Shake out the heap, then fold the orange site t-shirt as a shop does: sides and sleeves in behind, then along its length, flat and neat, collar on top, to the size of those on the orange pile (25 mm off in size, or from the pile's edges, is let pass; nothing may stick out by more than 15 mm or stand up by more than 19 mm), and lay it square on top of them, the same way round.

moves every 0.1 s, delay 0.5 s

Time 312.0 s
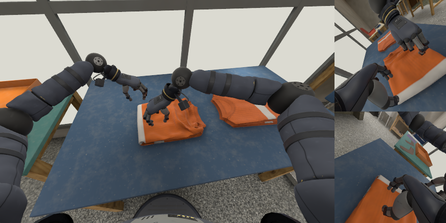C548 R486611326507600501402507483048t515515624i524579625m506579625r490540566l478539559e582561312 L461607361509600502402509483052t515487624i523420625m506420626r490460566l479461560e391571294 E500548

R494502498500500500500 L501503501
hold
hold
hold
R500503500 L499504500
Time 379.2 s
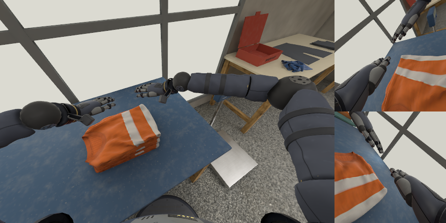C548 R480611358480597513416476549030t555604575i527644597m504653602r482645598l460623585e584557311 L429608327502599515483515403030t556396574i527356596m504347602r482355598l461379588e362559243 E500548

R491529506502507503500 L503536487507493500500
R492529507502506502500 L504536488507494499500
R494532505502504502500 L504537491506497499500
R497534503 L503536493504499500500
R499529502501500501500 L503529495503500500500
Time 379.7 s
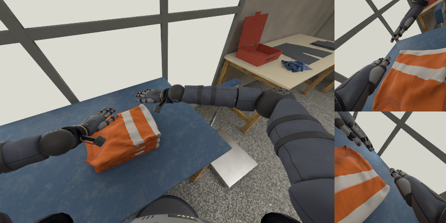C548 R476624361477596517423472558030t555604575i527644597m504653602r482645598l460623585e579570311 L431626321501597526494526404030t556396574i527356596m504347602r482355598l461379588e362564243 E500548

R500520501 L503521497502500500500e504511508
R500510500 L502511498l500500499
hold
R500500500
Ll500500499
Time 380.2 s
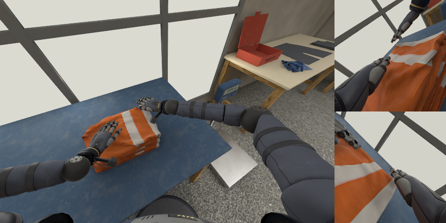C548 R473641364476595521428468562030t555604575i527644597m505653602r482645598l460623585e574585308 L433644317500594535499535406030t556396574i527356596m504347602r482355598l461379587e365574247 E500548

L500500500l499497496
R500503500 L500502500
R500506500 L500504500
R500509500 L500507500
R501511500 L500509500
R500513500e498506498 L500510500
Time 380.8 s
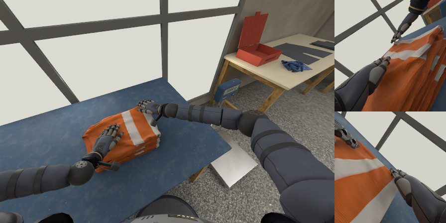C548 R473644364475595521428468561030t555604575i527644597m504653602r482645598l460623585e574587308 L433647316500593536499536407030t556396574i527356596m504347602r482355598l461381590e365575248 E500548

R500513500e497506498 L500510500
R500512500e498507497 L500510500
R500512500501500501500e497508497 L500510500
R500510500e498507497 L500508500
R500507499 L500506500
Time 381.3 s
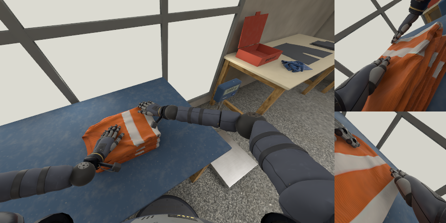C548 R473650364475595521428468561030t555604575i527644597m504653602r482645598l460623585e573590307 L433651316500593536499536407030t556396574i527356596m504347602r482355598l461380589e366577249 E500548

R500503500 Li500501501
hold
L500501500500500500500m500500501
hold
Li500501501
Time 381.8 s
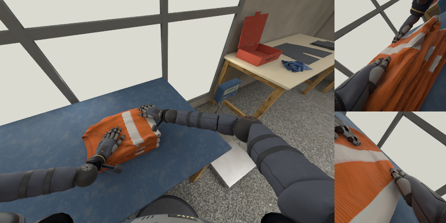C548 R473655364475594522428467561030t555604575i527644597m505653602r482645598l460623585e571593306 L433655316500593536499536407030t556396574i527356596m504347601r482355597l461380589e367580250 E500548

Lm500501502
hold
Li500501501
hold
Lm500501500
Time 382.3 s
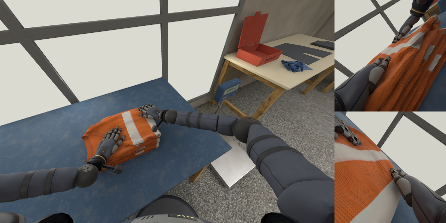C548 R473655364475594522428467561030t555604575i527644597m505653602r482645598l460623585e571593305 L433656316500593536499536407030t556396574i527356596m504346601r482355597l461380588e367580250 E500548

R500501500 Li500501501m500500499
R500502500 L500502500m500500499
R500502500499500499500 Lm500501499
R500503500 L500503500i500500501m500501499
L500504500498500500500m500501498
R500502500 Lm500500497
Lm500498494
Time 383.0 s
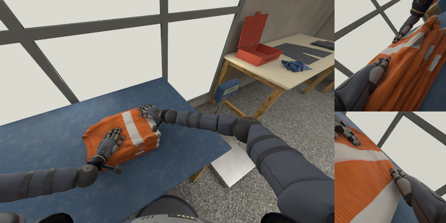C548 R473655364475594522428467561030t555604575i527644597m505653602r482645598l460623585e571594305 L433656317500593537499537407029t556396574i527357597m504348604r482355597l461379588e367580251 E500548

hold
Ri500499501 Lm500498497
Lt500499500m500498498
Lm500498500
Ri500499501 Lm500499501
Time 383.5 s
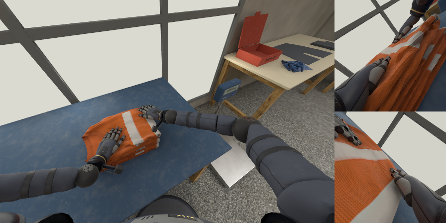C548 R473656364475595521428468561030t555604575i527644596m505654602r482645598l460623585e571593306 L433656317500593536499536407030t556396574i527356596m504347600r482355597l460379588e367580251 E500548

R500502501m499499500 Li501502502m500501503
Lm500504506
Ri500498501 Li500503502m500504505r500501502
hold
Ri500498502m500500501 Lm500503503
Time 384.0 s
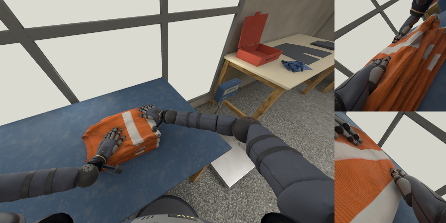C548 R473656364475595521428468561030t555604575i527644596m505654602r482645598l460623585e571593306 L433656316500593536499536407032t556396574i527356596m504342596r482355597l460379588e367580251 E500548

L499502499m500503503r500501500
Ri499498503 Li500502503r500500499
Rt500500499 Lm500502503
Lr500500499
Lt500500501r500499497
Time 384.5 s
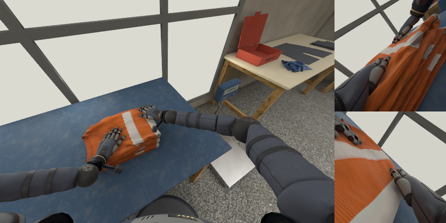C548 R473656364475595521428467561029t555604575i527643596m504653602r482645598l460623585e570594306 L433656317500593536499536407030t556396574i527357596m504345600r482354597l460379588e367580251 E500548

Ri500499502 Lm500503503r500498496
Lt500501501r500498495
Lt498499500m500503503r500498495l500498498
R500501500i499498502 Lt499500500r500497493l500500499
Rm500500499 Lt500500499r500499498l500500499
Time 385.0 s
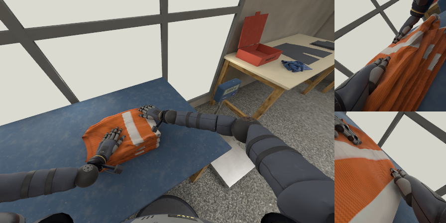C548 R473656364475595521428467561029t555604574i527643597m504653602r482645598l460623585e570594306 L433656317500593536499536407030t556396574i527357597m504346601r482357600l460379587e367580251 E500548

Lt501500500r500502503l500499499
Lr500503505
Li499502503
Rm500500501 Lr500501502l500500499
Lr500500501l500499498
